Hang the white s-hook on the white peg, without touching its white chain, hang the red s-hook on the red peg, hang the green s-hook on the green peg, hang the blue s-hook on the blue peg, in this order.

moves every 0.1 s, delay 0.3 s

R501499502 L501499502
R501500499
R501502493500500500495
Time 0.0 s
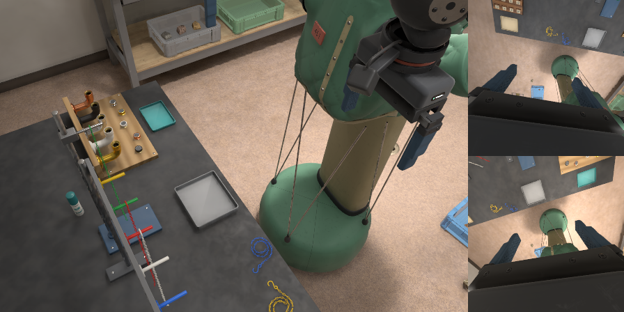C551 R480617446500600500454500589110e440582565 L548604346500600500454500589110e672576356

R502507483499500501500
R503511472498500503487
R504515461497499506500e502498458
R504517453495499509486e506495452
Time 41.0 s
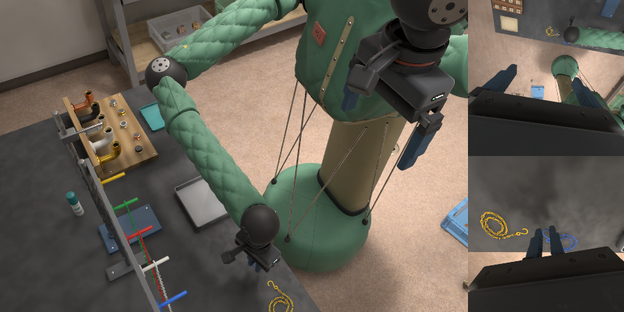C551 R514751365500600500430500572015e453681475 L548604346500600500454500589110e671576356

R495442492491504510500e501467492
R495441492490504512500e502464492
R495440491489504514500
R495440492488504515500
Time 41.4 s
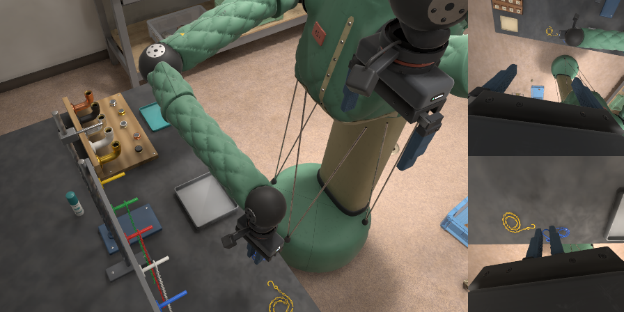C551 R513733362492599493433500574015e451670474 L548604346500600500454500589110e671576356

R495442492488504515500
R495441492488504515500
R495442492488504516500e511461491
R496446492488504516500e513466490
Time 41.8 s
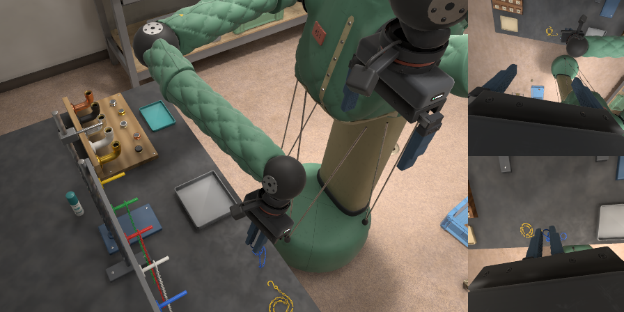C551 R510709358474594479437500578015e451652473 L548604346500600500454500589110e671576356

R496449491489503516500
R495450489489503516500
R494450486489503517500
R494453483489503517500
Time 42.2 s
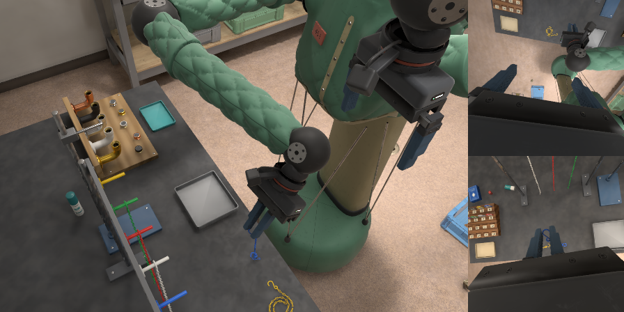C551 R508689355455583468441500581015e454635471 L548604346500600500454500589110e671576356

R493456479489502517500e523474486
R492461475489502517500
R491470470489502516500
R490479466489502516500
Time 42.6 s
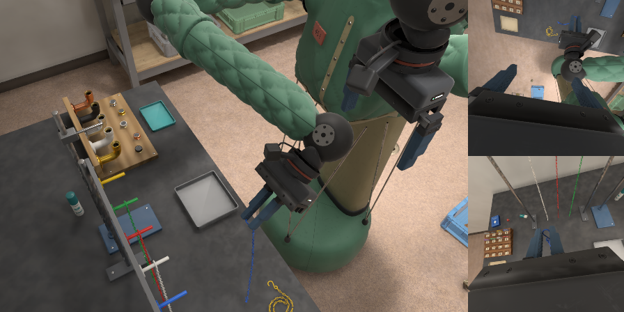C551 R506669349436565458445500584015e461618468 L548604346500600500454500589110e671576356

R489489465490501516500
R487495465491501515500
R483498467493501512500e522512478
R481498470495500508500e514521481
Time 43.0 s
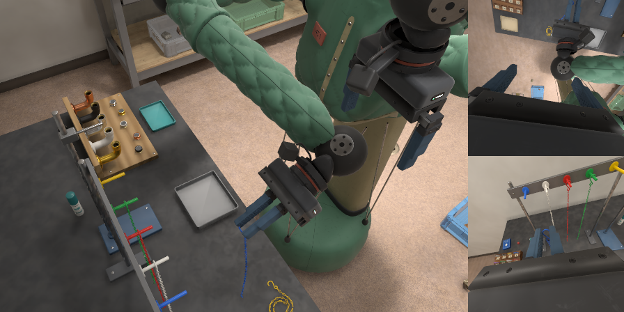C551 R502654335421539452448500586015e471609462 L548604346500600500454500589110e671576356

R480499477497499505500e507524485
R479500482e505520489
R481500486e503522490
R485498489e502522491
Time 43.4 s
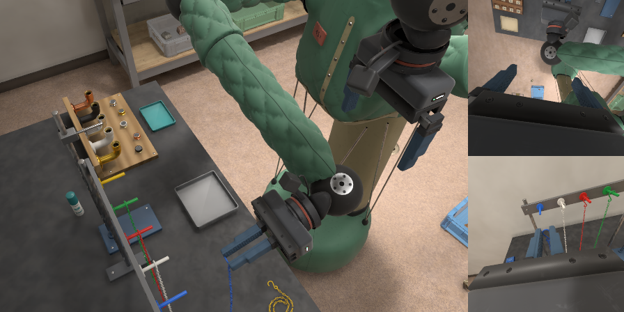C551 R495653321415520451450500586015e478611455 L548604346500600500454500589110e671575356

R489499493e502519492
R492499496
R496499499
hold
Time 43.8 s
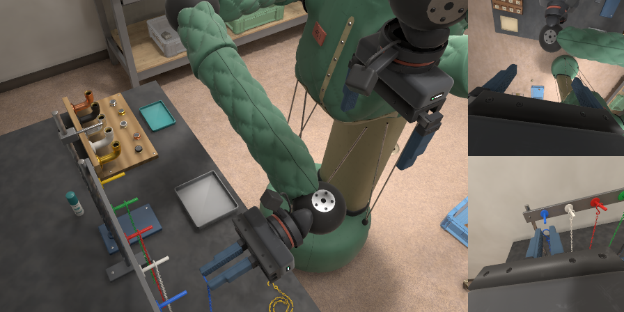C551 R488653314415518450449500586015e478617453 L548604347500600500454500589110e671575356

hold
hold
hold
R500498502
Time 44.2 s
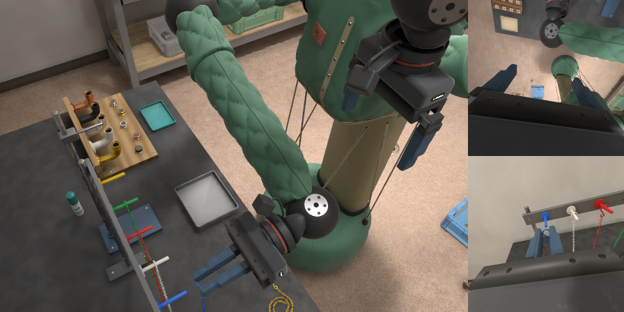C551 R485653312415517450449500586015e477618453 L548604346500600500454500589110e671575356

hold
hold
hold
hold
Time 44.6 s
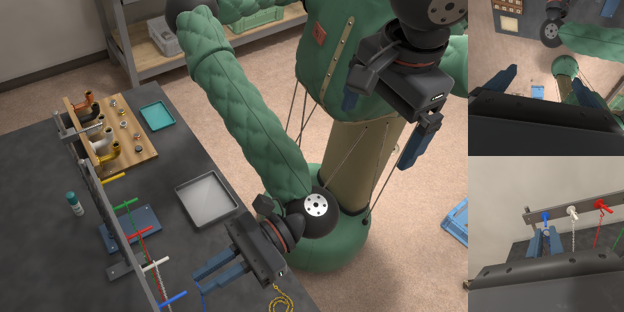C551 R485653312415518450449500586015e477618453 L548604346500600500454500589110e671575356

hold
hold
hold
hold
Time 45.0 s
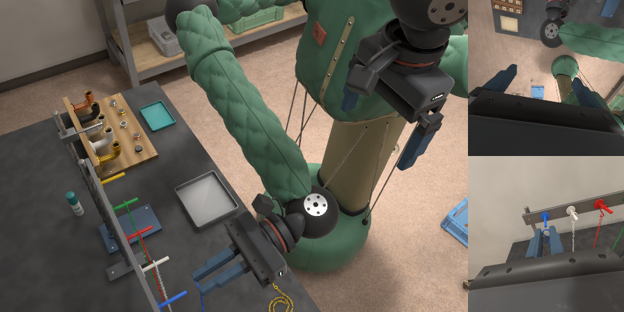C551 R485653312415518450449500586015e477618453 L548604346500600500454500589110e671575356

hold
hold
hold
hold
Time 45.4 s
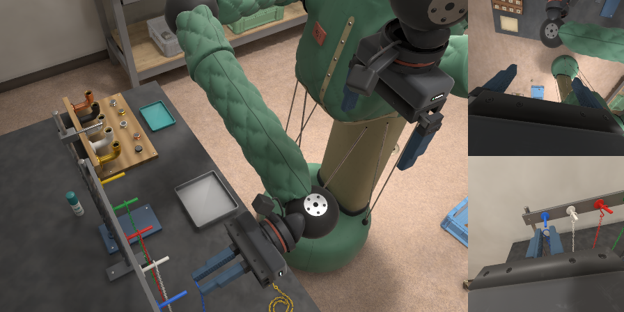C551 R485653312415518450449500586015e477618453 L548604346500600500454500589110e671575356

hold
hold
hold
hold
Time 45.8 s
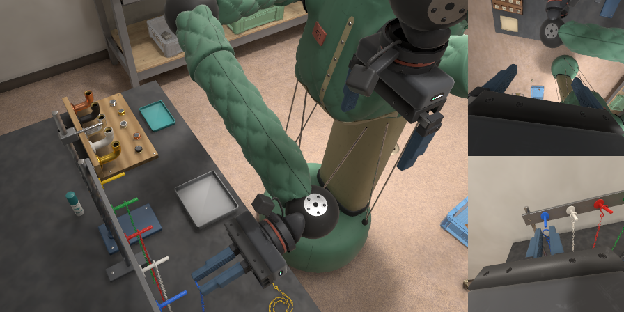C551 R485653312415518450449500586015e477618453 L548604346500600500454500589110e671575356

hold
hold
hold
hold
